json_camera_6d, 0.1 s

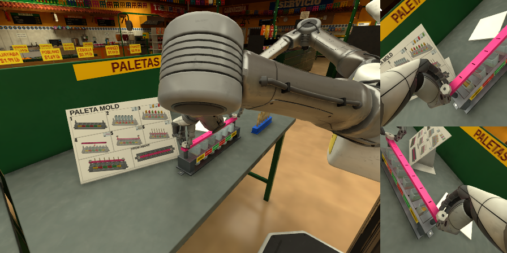R 241 -65 1015, 1 90 43, -97 -9 22, 25, tips 15 30 134, 25 71 135, 7 71 134, -11 44 70. L -19 66 754, 1 90 44, 57 36 -74, 26, tips 15 -29 134, 26 -71 135, 7 -71 135, -11 -43 71. Base. Camera 1328, -1 -90 -44
{"right": {"position": [0.241, -0.065, 1.015], "rotation": [-0.237, 0.425, -0.874, -0.971, -0.091, 0.219], "gripper": 0.025, "thumb": [0.015, 0.030, 0.134], "index": [0.025, 0.071, 0.135], "middle": [0.007, 0.071, 0.134], "ring": [-0.011, 0.044, 0.070]}, "left": {"position": [-0.019, 0.066, 0.754], "rotation": [0.824, -0.256, 0.505, 0.566, 0.357, -0.743], "gripper": 0.026, "thumb": [0.015, -0.029, 0.134], "index": [0.026, -0.071, 0.135], "middle": [0.007, -0.071, 0.135], "ring": [-0.011, -0.043, 0.071]}, "base": [0.000, 0.000, 0.000]}

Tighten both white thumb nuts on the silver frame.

{"right": {"position": [0.240, -0.066, 1.013], "rotation": [-0.510, 0.387, -0.768, -0.860, -0.219, 0.461], "gripper": 0.009, "thumb": [0.016, 0.049, 0.128], "index": [0.025, 0.065, 0.133], "middle": [0.006, 0.063, 0.131], "ring": [-0.011, 0.044, 0.067]}, "left": {"position": [-0.018, 0.067, 0.754], "rotation": [0.948, -0.153, 0.278, 0.316, 0.408, -0.857], "gripper": 0.009, "thumb": [0.016, -0.043, 0.130], "index": [0.025, -0.066, 0.133], "middle": [0.006, -0.065, 0.132], "ring": [-0.011, -0.043, 0.068]}, "base": [0.000, 0.000, 0.000]}
